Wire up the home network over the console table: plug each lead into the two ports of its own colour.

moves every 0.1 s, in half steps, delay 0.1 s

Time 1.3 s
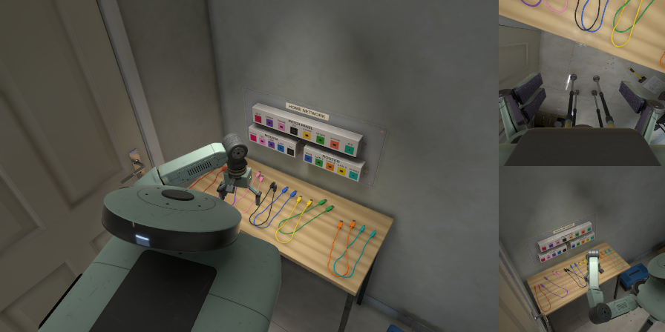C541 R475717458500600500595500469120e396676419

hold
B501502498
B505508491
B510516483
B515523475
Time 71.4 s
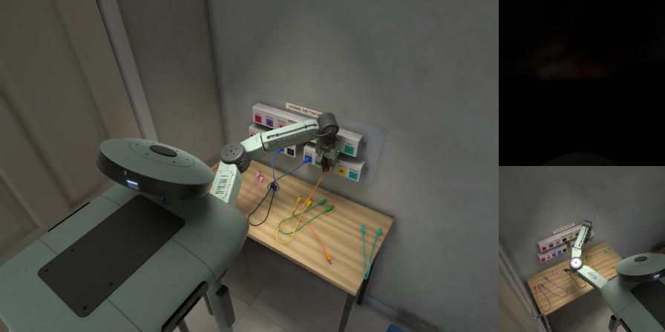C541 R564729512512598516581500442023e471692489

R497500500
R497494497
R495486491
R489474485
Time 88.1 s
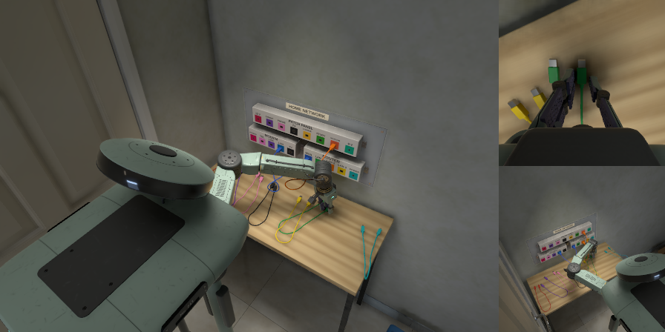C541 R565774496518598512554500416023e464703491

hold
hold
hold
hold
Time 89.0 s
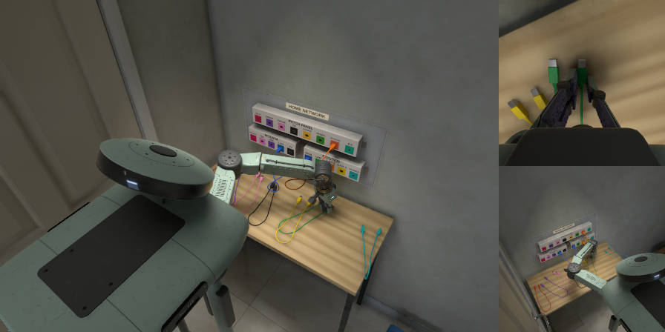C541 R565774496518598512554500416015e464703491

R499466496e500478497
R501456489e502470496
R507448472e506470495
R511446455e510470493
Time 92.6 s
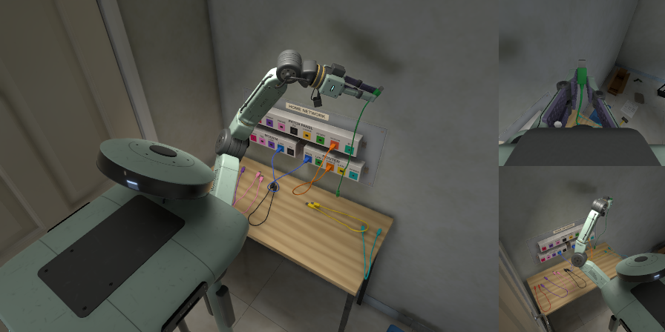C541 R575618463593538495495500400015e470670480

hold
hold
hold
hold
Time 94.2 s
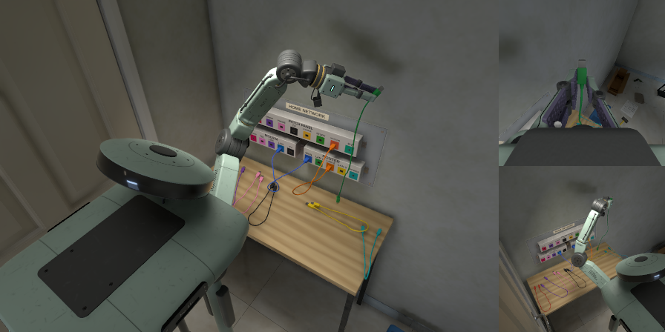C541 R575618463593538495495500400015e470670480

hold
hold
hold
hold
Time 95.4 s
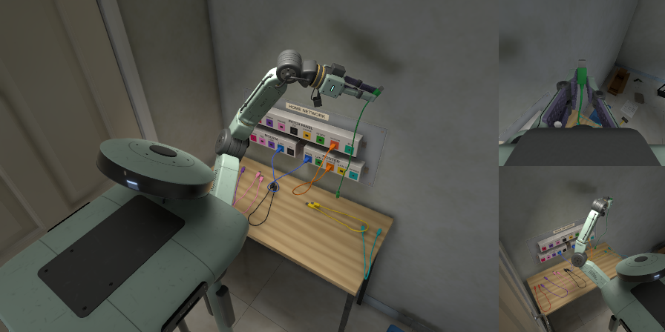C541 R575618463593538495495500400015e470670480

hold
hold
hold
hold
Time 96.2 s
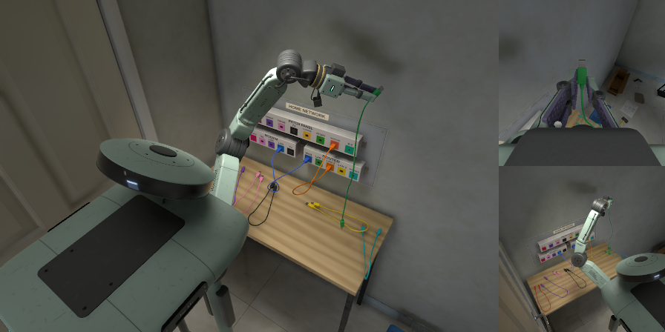C541 R575618463593538495495500400015e470670480

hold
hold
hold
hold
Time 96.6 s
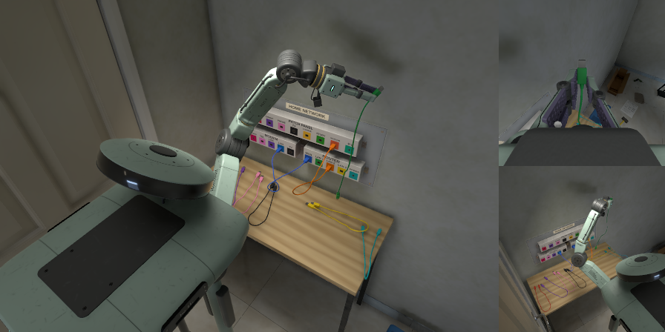C541 R575618463593538495495500400015e470670480

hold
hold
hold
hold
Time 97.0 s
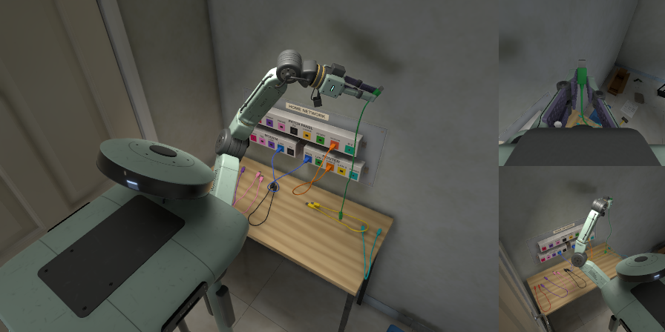C541 R575618463593538495495500400015e470670480

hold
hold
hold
R497514500
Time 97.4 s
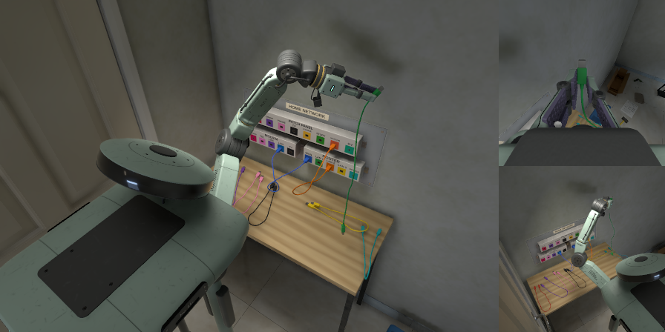C541 R575618463593538495495500400015e470670480

R492532500501498504500
R487558501500498508500
R483580502501498513500
R474602504499494517500e462540523
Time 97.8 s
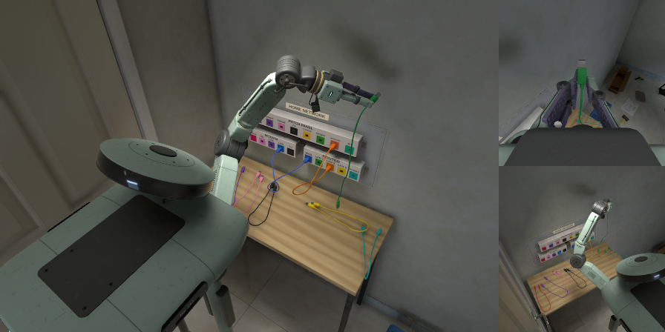C541 R573627463591541496496500400015e466677484

R466608507497488521500e452530519
R456608510497478527500e448518511
R450602516495472531500e449502503
R442596520493466531500
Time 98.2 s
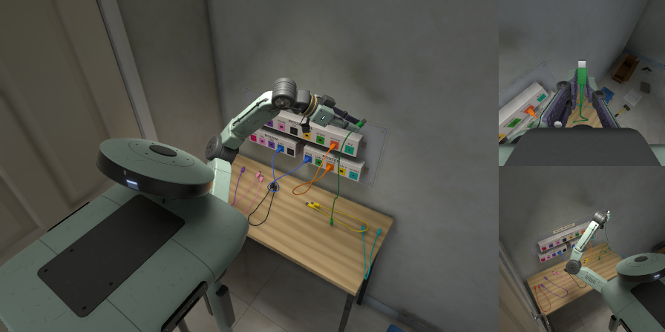C541 R565650465583555507509499400015e455681487

R436594522491460532500
R428594522488456532500
R422592521484456530500e448488490
R417590521480454529500e448492490
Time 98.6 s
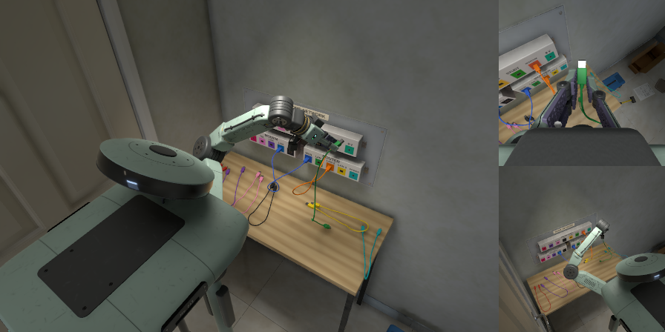C541 R552669469567571522535497406015e447681486

R415588520480452529500e452492489
R421588523483452529500e458492489
R431586527484456527500e466500493
R453586537486464523500e480510499
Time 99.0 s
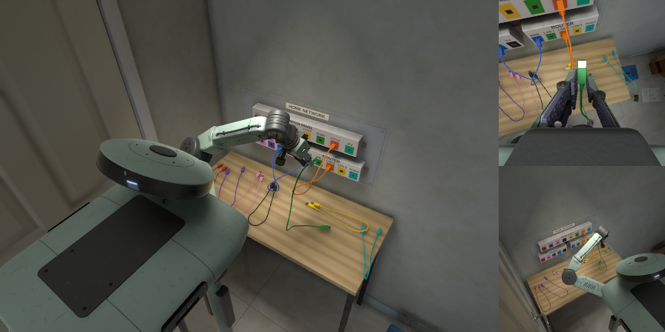C541 R532690474538587532569496428015e434680484

R479588548486474520500e497522508
R510586559483484518500e519528515
R533584567482494516500e536532519
R543576572485498513500
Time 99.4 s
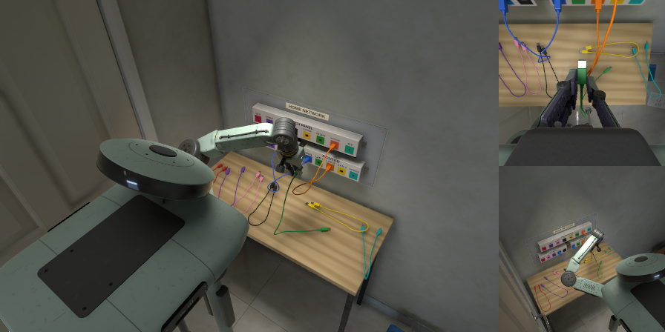C541 R530710485519595525581500441015e437685487

R544568570488500508500
R543550563493500504500
R545538562497500503500
R545526559e542508505
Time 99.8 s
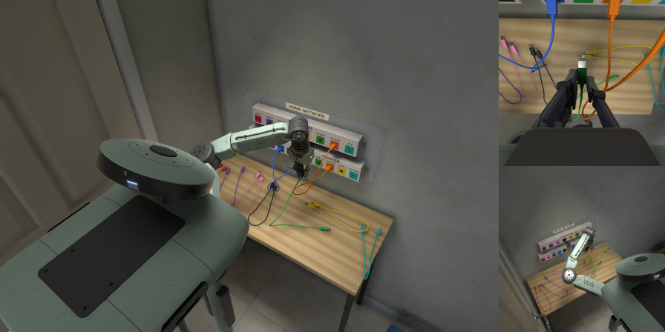C541 R539723500512598517582500442015e447692490

R544520555501502499500e538506503
R538514549e534504502
R534514544
R525508531
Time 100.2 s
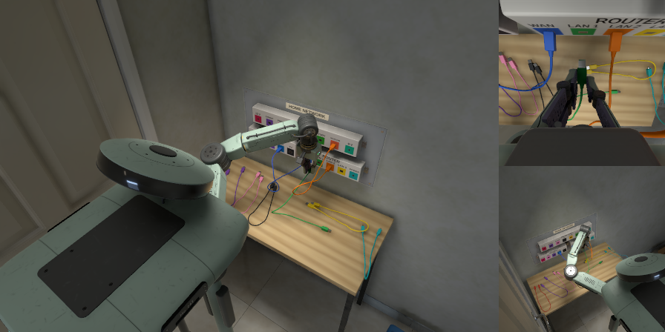C541 R547728511511598516581500442015e455693490

R516504521
R508500509
hold
hold
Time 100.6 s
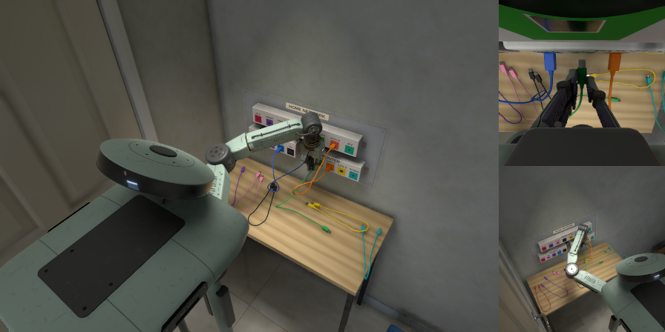C541 R550729515512598517581500442015e457694490

hold
hold
R505500506
R508500512499498501500
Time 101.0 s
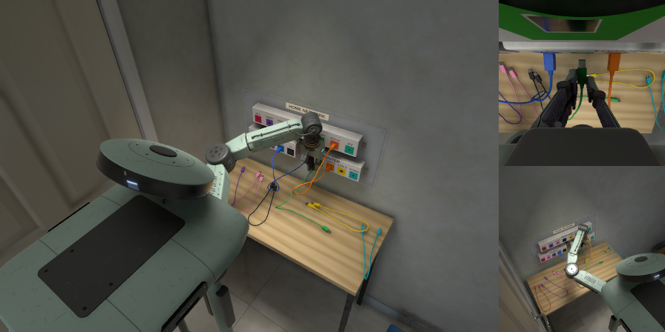C541 R550729515512598517581500441015e458694491

R511500515
R511498512
R507500507
hold
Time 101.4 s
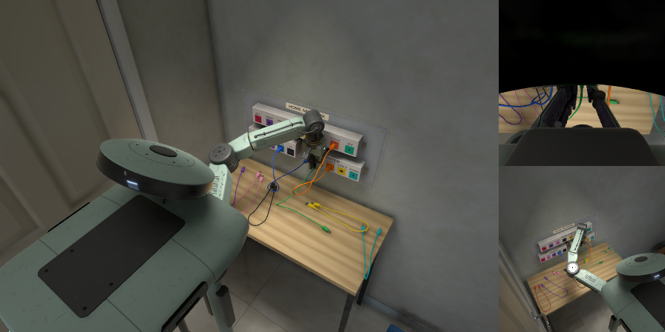C541 R552729518511598516582500442015e460694490

hold
R504500507
R508500512501500499500
R508500512
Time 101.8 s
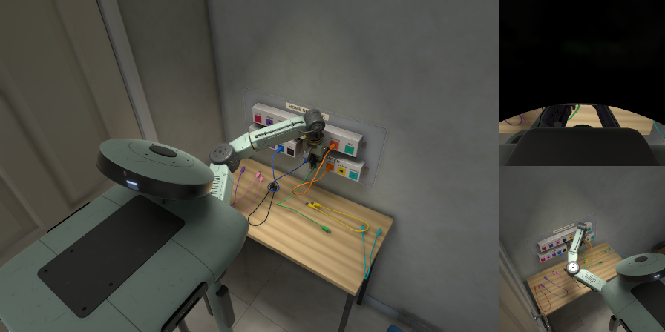C541 R553729519511598516582500442015e462694490

R508502512503500497500
R508502515504500496500
R508502515
hold
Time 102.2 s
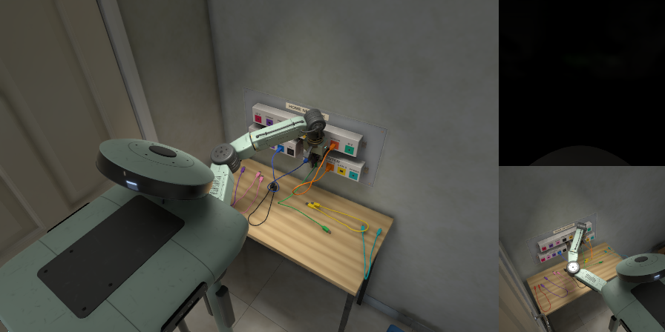C541 R554729520512598517581500442015e462694490

hold
hold
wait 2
R503500506503500497500
R500500500500500500512
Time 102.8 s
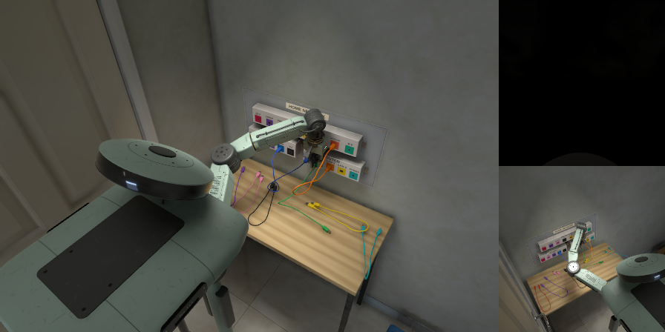C541 R554729520511598516581500442015e462694490

R499500499
hold
hold
hold
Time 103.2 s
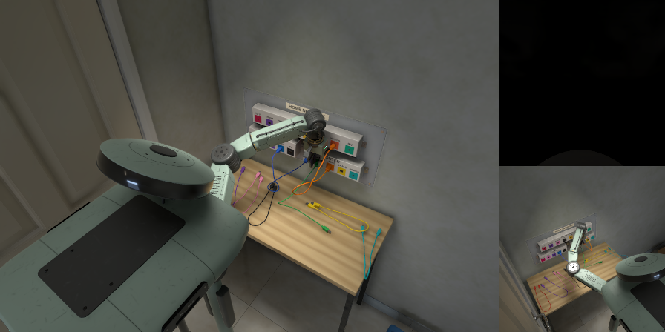C541 R554729520511598516581500442027e462694490

R497494497
R493486493e493486498
R491474487
R487464479
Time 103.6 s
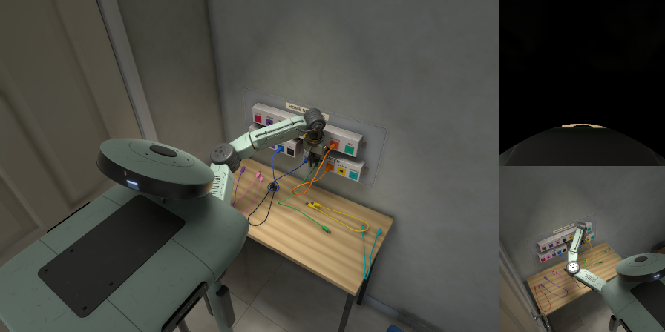C541 R553727519511598516581500442027e461693490

R483450472
R481442466
R482432459e491464490
R484424452e492454485
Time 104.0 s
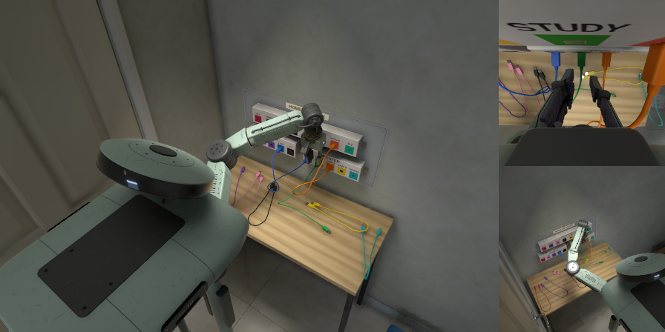C541 R549716512512598517581500442027e458686489

R487418447e498452483
R489418443499502501500e505452482
R501428435500512503500
R514444426501524504500
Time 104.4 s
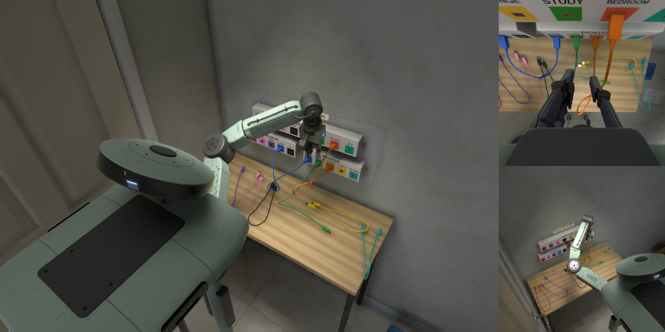C541 R546698500511598516581500441027e458676485

R533466414503540506500
R546486408504554507500
R553512409507564510500e554498492
R550534421509568510500e548508494
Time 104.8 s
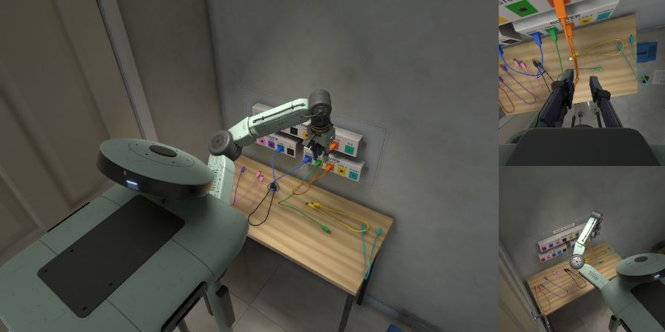C541 R554692482512598515557506418027e468674483

R537562443511572512500e535530506
R523586466509572510500e520548517
R512606484507570510500e496552522
R503618492501570510500e483546520
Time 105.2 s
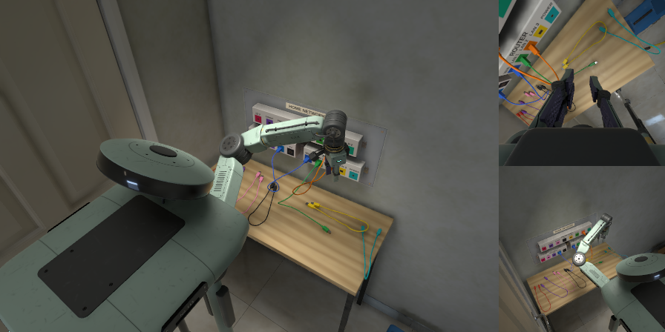C541 R561707471512598517506516401027e473682485

R500620497492568510500e478558523
R500616497484566506500e485582525
R502616496480568502500e486596523
R500612497477564499500e486598518
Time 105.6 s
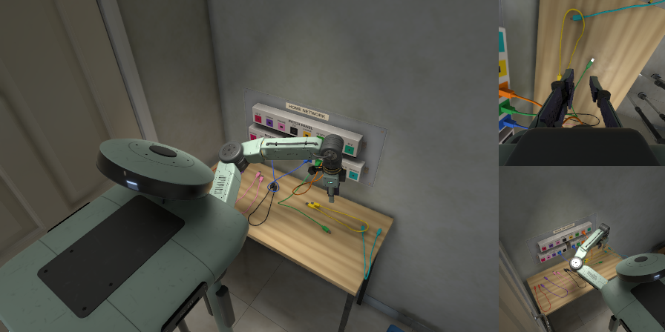C541 R561733470512599503456508411027e469699490

R496608498480558496500e484594512
R490602504485550495500
R487586509493536495500
R484568512497520497500e474544501
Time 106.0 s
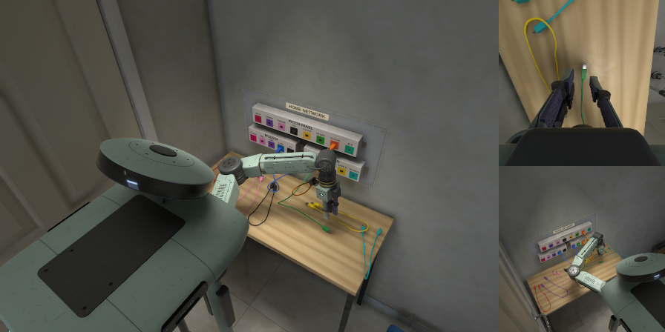C541 R561754470512598486426500433027e466714492

R485544511499510499500e474522501
R488526508
hold
R499504501
